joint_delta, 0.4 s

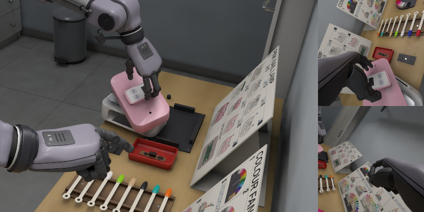R joints -34 23 127 66 -38 -53, 329 -200 293, 35 33 -88, 64 60 48, 0, tips 32 78 95, 26 110 122, 5 41 64, -11 37 59, -27 36 54. L joints -36 5 115 2 -53 -31, 223 315 165, -11 34 -93, -86 44 26, 70, tips 15 -5 124, 24 -90 126, 5 -90 125, -11 -40 66, -27 -38 60. Torso joints 700. Base. Camera 540 -684 759, -21 82 -53, 95 30 10

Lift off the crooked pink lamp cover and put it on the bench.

R500500500501500499500t500501500i500500500m500500500r500500500l500500500 L523436481435459335501t500500500i500500500m500499500r500500499l500500500 B500500500
